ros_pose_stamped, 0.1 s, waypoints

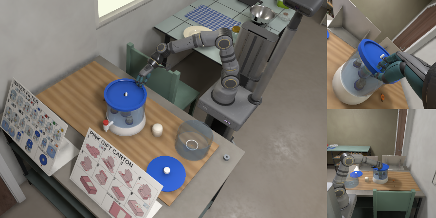R 439 -331 224, 30 2 -95, 94 -19 30, 8, tips 13 30 104, 21 51 106, 4 50 105. Base. Camera 1317 350 1317, -57 -34 -75, -61 78 11
pose: {position: {x: 0.4392, y: -0.3305, z: 0.2240}, orientation: {x: 0.760, y: 0.631, z: 0.126, w: 0.090}}
gripper: {position: 0.0076}
thumb: {thumb_x: 0.0134, thumb_y: 0.0300, thumb_z: 0.1038}
index: {index_x: 0.0208, index_y: 0.0506, index_z: 0.1055}
middle: {middle_x: 0.0039, middle_y: 0.0498, middle_z: 0.1050}
base: {forward: 0.0000, left: 0.0000, turn_left: 0.000}

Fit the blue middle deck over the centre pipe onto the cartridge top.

pose: {position: {x: 0.4396, y: -0.3295, z: 0.2152}, orientation: {x: 0.761, y: 0.630, z: 0.127, w: 0.089}}
gripper: {position: 0.0000}
thumb: {thumb_x: 0.0170, thumb_y: 0.0509, thumb_z: 0.0948}
index: {index_x: 0.0191, index_y: 0.0436, index_z: 0.1027}
middle: {middle_x: 0.0045, middle_y: 0.0388, middle_z: 0.1000}
base: {forward: 0.0007, left: 0.0000, turn_left: 0.000}
